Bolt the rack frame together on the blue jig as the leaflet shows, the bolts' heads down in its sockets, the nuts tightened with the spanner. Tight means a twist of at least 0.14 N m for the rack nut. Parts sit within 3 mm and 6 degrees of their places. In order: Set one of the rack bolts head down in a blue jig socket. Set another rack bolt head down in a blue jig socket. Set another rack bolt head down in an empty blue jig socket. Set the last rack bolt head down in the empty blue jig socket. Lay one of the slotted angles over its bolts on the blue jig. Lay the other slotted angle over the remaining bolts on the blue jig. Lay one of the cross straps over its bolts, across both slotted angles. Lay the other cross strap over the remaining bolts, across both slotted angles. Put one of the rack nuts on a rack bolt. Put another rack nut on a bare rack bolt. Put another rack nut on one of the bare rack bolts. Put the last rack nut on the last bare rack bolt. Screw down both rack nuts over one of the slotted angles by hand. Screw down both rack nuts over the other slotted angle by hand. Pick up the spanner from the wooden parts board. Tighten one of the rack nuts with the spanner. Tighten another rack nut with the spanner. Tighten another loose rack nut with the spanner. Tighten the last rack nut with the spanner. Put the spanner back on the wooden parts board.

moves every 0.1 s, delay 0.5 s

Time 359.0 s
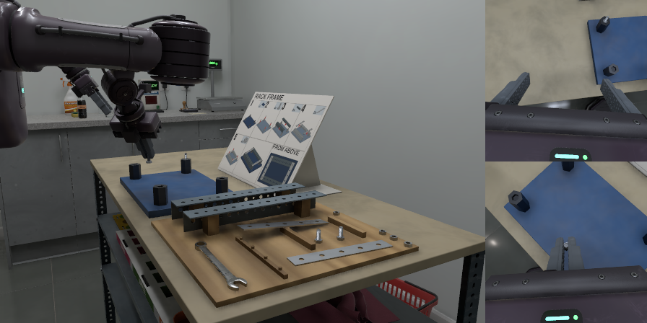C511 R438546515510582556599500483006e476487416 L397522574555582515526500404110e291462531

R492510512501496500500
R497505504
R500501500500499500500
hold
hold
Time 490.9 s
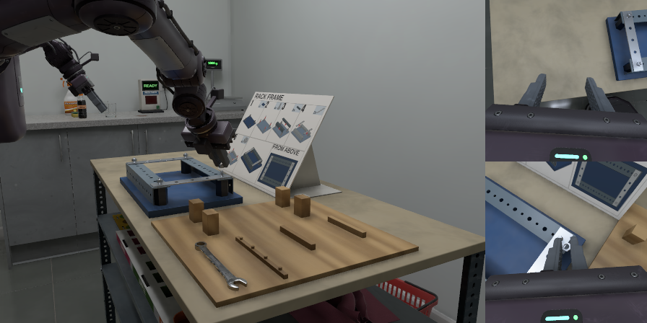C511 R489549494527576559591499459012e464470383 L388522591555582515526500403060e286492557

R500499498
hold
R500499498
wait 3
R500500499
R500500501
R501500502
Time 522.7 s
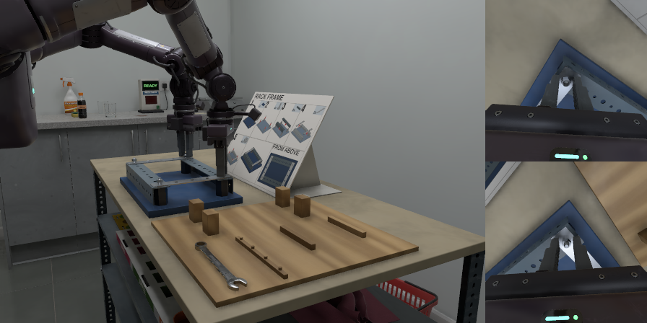C511 R490556498500600500506500400021e469454431 L459556560500600500592500462021e389459561

R499499498500444500500e500503502 L499500499500444500500e504498497
R500499498500444500500e500504503 L500499498500444500500
R500500498500443500500e500503503 L499499498500443500500e504501499
R499500499500443500500e499502504 L499499499500443500500
R499499499500444500500e499502504 L499498499500444500500e505500497
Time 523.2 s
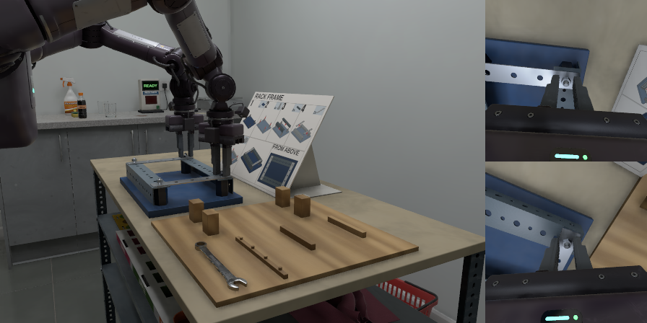C511 R490556498500600500592500460021e469454430 L459556560500600500577500564021e389459561

R499499498500448500497e499503503 L498500499500448500497
R499499498500468500496 L500498498500468500496e505501498
R500499498500489500500 L499499498500489500500
hold
R499500498500500500497 L499499499500500500497
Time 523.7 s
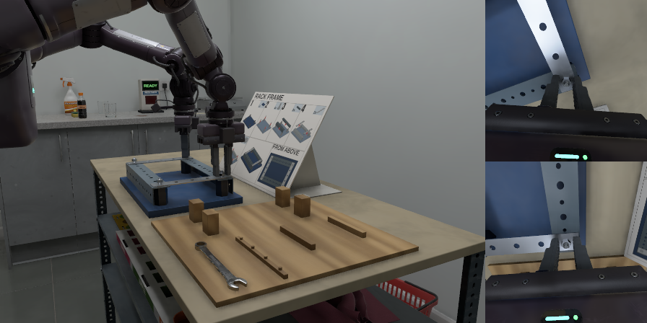C511 R490556498500600500578500563021e469454431 L459556560500600500478500598021e389459561

hold
R499499499500500500497 L499499498500500500497
hold
R499499499500504500500 L499500498500504500500
R499499499501524500500 L499500498500524500496
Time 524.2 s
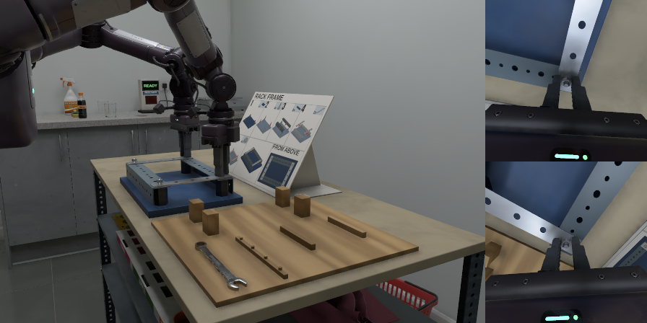C511 R490556498500600500547500588014e468453431 L459556560500600500442500582014e389459561

R499499499501546500500 L499500498500546500509
R499499499500555500496 L500500498500555500500
R499499499500556500509 L500500498500556500500
R499499499501556500500 L499500498500557500500
R499499499501556500500 L499500498500557500500
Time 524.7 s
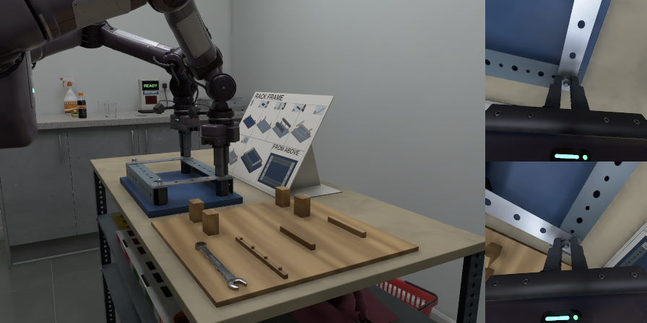C511 R490556498500600499554501584013e469455431 L459556560500600500449500586012e389458561

R499499499500556500500 L499500498500556500500e506495494
R499499499500556500500e501508501 L499500498500556500500e504501498
R499499499501556500500e499500502 L499500498500557500500e504502499
R499499498501557500500e499499503 L499500498500557500500e504502499
R499499498500557500500e499502503 L499500498500556500500e504503500
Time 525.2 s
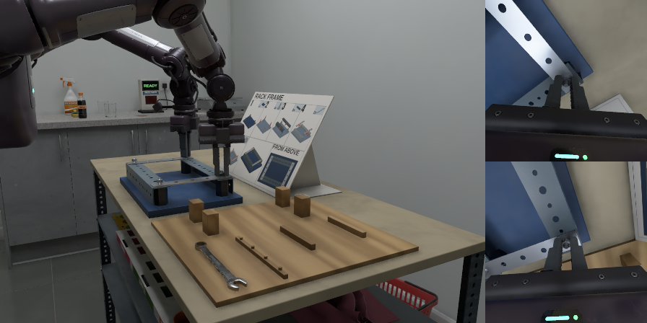C511 R490556498500600500600500495012e473463428 L459556560500600500549500587013e391451556

R499499499500556500500e498502504 L499500498500556500500e503503500
R499499499500556500500e498500504 L499500498500557500500e503503499
R499499499500556500500e498501504 L499500498500556500500e504503499
R499499499500556500500e499503503 L499500498499556500500e504502499
R499499499500556500500e499501503 L499500498499557500500e504502499
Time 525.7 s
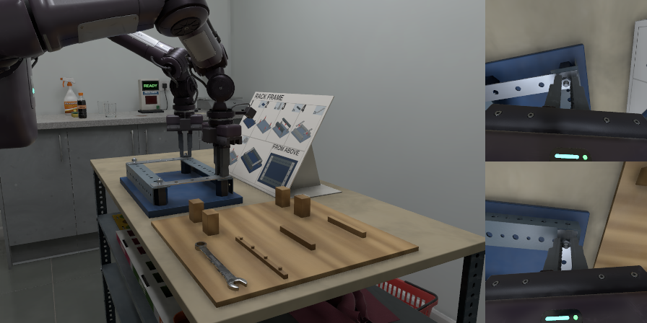C511 R490556498500600500542500409013e474464428 L459556560500600500600500496013e391450556

R499499499500556500500e499501503 L499500498500557500500e504503499
R499499499500556500500e499503503 L499500498500556500500e504504500
R499499499500557500500e499502503 L499500498500556500500e504503499
R499499499501557500500e499500503 L499500498499556500500e504503499
R499499499501556500500e499502502 L499500498499556500500e504502499
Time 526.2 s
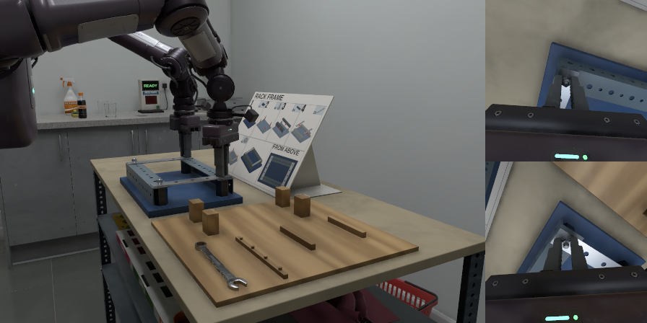C511 R490556498500600500439500421013e474464428 L459556560500600500543500410013e391450556

R499499499500556500500e499503503 L499500498500556500500e504503499
R499499499500556500500 L499500498500557500500e504504500
R499499499501552500500e501504501 L499500499500553500500e504503500
R499499499501532500500 L499500499500532500500
R499499499500511500500 L499500499500510500500
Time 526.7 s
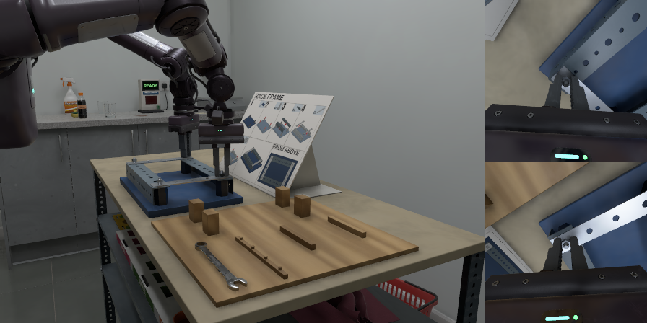C511 R490556498500600500401500517013e473464428 L459556560500600500440500420013e391450556

hold
hold
R499499499501500500510 L499499498500500500510
R499499499501500500508 L499499498500500500508
hold
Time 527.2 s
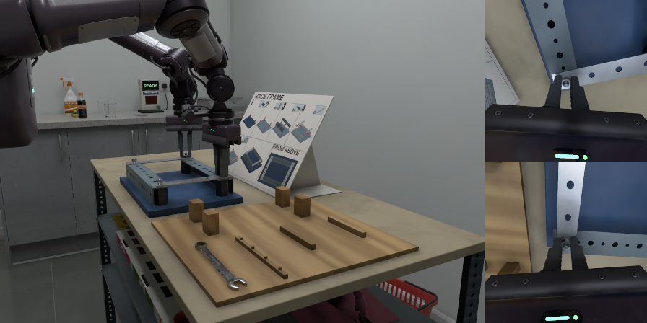C511 R490556498500600499445500584013e474465428 L459556560500600500400500491013e391450556

hold
hold
L500499500
R500500498500487500500 L500499499500486500500
R500500498500463500500e495491505 L500499498500463500500e501512505
